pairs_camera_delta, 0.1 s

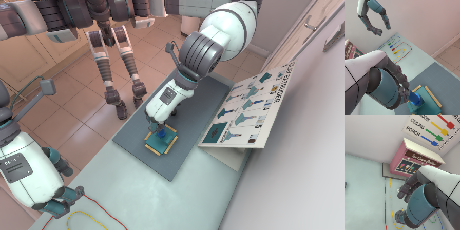R -242 157 386, -6 47 88, 48 79 -39, 32, tips 21 32 153, 34 84 155, 9 85 155. L -38 20 553, -6 47 88, 67 -64 38, 8, tips 21 -42 153, 34 -69 155, 9 -72 154. Camera 689, 6 -47 -88

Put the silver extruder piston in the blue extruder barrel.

R: position x=+0 y=+0 z=+0 grip=+1 thumb thumb_x=+0 thumb_y=+0 thumb_z=+0 index index_x=+0 index_y=+0 index_z=+0 middle middle_x=+0 middle_y=-1 middle_z=+0 | L: position x=+0 y=+0 z=+0 grip=-8 thumb thumb_x=+1 thumb_y=-1 thumb_z=-1 index index_x=-1 index_y=+2 index_z=-1 middle middle_x=+0 middle_y=+2 middle_z=-1
